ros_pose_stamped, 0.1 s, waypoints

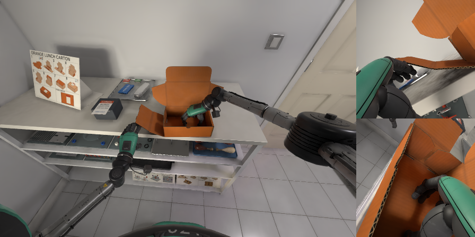R 569 -43 917, 2 0 -100, 10 99 0, 55, tips 10 13 124, 23 84 125, 6 83 125, -10 41 64, -21 39 58. L 475 218 919, 77 0 -63, -63 -3 -77, 90, tips 15 6 125, 21 -99 126, 4 -99 125, -12 -100 122, -28 -100 105. Base. Head 3 43. Camera 92 6 1426, 71 4 -70, 6 -100 0
right_pose: {position: {x: 0.5688, y: -0.0434, z: 0.9171}, orientation: {x: 0.052, y: 0.999, z: 0.001, w: 0.009}}
right_gripper: {position: 0.0551}
right_thumb: {thumb_x: 0.0097, thumb_y: 0.0134, thumb_z: 0.1239}
right_index: {index_x: 0.0231, index_y: 0.0837, index_z: 0.1251}
right_middle: {middle_x: 0.0064, middle_y: 0.0834, middle_z: 0.1249}
right_ring: {ring_x: -0.0096, ring_y: 0.0407, ring_z: 0.0645}
right_little: {little_x: -0.0215, little_y: 0.0393, little_z: 0.0584}
left_pose: {position: {x: 0.4745, y: 0.2181, z: 0.9195}, orientation: {x: -0.649, y: 0.629, z: -0.306, w: 0.300}}
left_gripper: {position: 0.0899}
left_thumb: {thumb_x: 0.0150, thumb_y: 0.0059, thumb_z: 0.1246}
left_index: {index_x: 0.0208, index_y: -0.0994, index_z: 0.1257}
left_middle: {middle_x: 0.0039, middle_y: -0.0987, middle_z: 0.1255}
left_ring: {ring_x: -0.0124, ring_y: -0.0998, ring_z: 0.1218}
left_little: {little_x: -0.0281, little_y: -0.0996, little_z: 0.1049}
base: {forward: 0.0000, left: 0.0000, turn_left: 0.000}
head: {pan: 0.058, tilt: 0.752}

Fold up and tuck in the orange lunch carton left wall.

right_pose: {position: {x: 0.5659, y: -0.0456, z: 0.9068}, orientation: {x: 0.052, y: 0.999, z: 0.002, w: 0.006}}
right_gripper: {position: 0.0574}
right_thumb: {thumb_x: 0.0155, thumb_y: 0.0102, thumb_z: 0.1247}
right_index: {index_x: 0.0236, index_y: 0.0831, index_z: 0.1255}
right_middle: {middle_x: 0.0064, middle_y: 0.0833, middle_z: 0.1251}
right_ring: {ring_x: -0.0096, ring_y: 0.0406, ring_z: 0.0645}
right_little: {little_x: -0.0213, little_y: 0.0394, little_z: 0.0585}
left_pose: {position: {x: 0.4821, y: 0.2004, z: 0.9553}, orientation: {x: -0.655, y: 0.649, z: -0.281, w: 0.267}}
left_gripper: {position: 0.0895}
left_thumb: {thumb_x: 0.0152, thumb_y: 0.0060, thumb_z: 0.1246}
left_index: {index_x: 0.0208, index_y: -0.0987, index_z: 0.1262}
left_middle: {middle_x: 0.0041, middle_y: -0.0994, middle_z: 0.1254}
left_ring: {ring_x: -0.0125, ring_y: -0.0997, ring_z: 0.1218}
left_little: {little_x: -0.0281, little_y: -0.0998, little_z: 0.1051}
base: {forward: 0.0000, left: 0.0002, turn_left: 0.001}
head: {pan: 0.048, tilt: 0.746}
